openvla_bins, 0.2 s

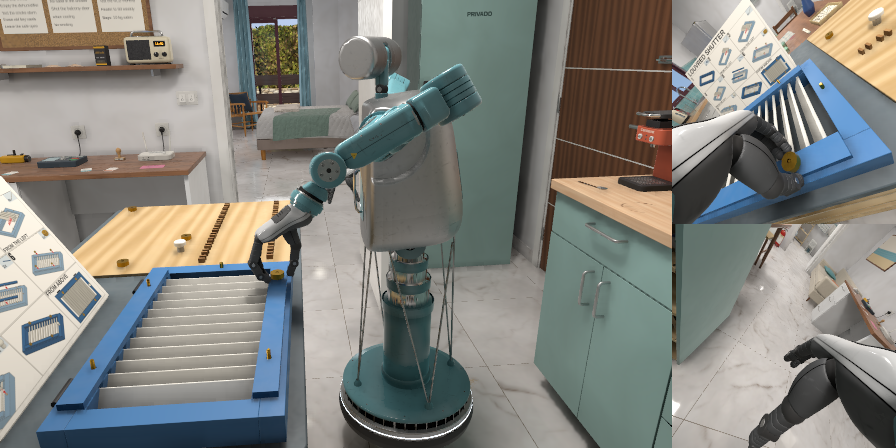R 32 -98 1931, 10 94 32, -99 5 16, 96, tips 15 -12 123, 21 106 124, 4 106 125. L -113 94 930, 3 95 32, 94 -14 31, 33, tips 15 -23 124, 21 -71 125, 4 -70 125. Base. Camera 1340, -2 -94 -33

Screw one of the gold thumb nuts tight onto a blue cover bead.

128 128 128 128 128 128 255 128 128 128 128 128 128 128 128 128 128 128 129 128 88 113 87 128 128 128 128 128 128 128 128 128 128 128 128
